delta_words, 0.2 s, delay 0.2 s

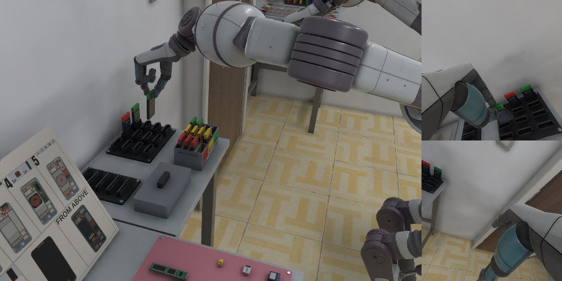R 298 498 1383, 0 100 0, -83 0 55, 119, tips 21 -14 152, 30 130 154, 6 130 155. L -156 537 1122, -13 99 3, 98 13 -17, 0, tips 22 -44 153, 25 -69 155, 9 -56 79. Base. Camera 738, 2 53 85, 100 -4 0

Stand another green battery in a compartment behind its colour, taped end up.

R right 0 tipaway 0 L right 101 down 1 away 12 tipleft 1t501494498i501506498m500500500 B500500500
